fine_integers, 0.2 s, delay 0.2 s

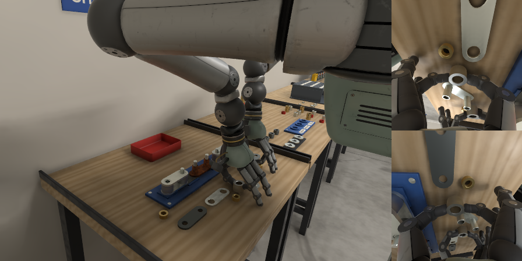R 344 -131 22, -16 18 -97, -98 -16 14, 25, tips 0 -25 129, 23 77 145, 0 18 130, -23 80 144. L 311 -4 10, -16 -17 -97, 98 -15 -13, 25, tips 0 24 129, 23 -78 145, 0 -18 130, -23 -77 145. Base. Camera 54 580 415, 55 -75 -36, -79 -61 6
34447,-13121,2180,-23385,20238,3723,2525,0,-2456,12892,2303,7733,14512,0,1839,12991,-2303,8006,14405,31102,-382,1047,23345,20320,-3672,2514,0,2445,12873,2303,-7822,14455,0,-1839,12991,-2303,-7749,14491,0,0,0

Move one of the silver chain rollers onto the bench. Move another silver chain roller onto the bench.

34247,-13341,1150,-23453,20252,3745,1084,0,-1145,12256,2303,7822,14497,0,-91,11948,-2303,7750,14553,31172,-211,878,23361,20307,-3694,1036,0,1144,12262,2303,-7781,14472,0,125,11933,-2303,-7810,14503,5,3,-1
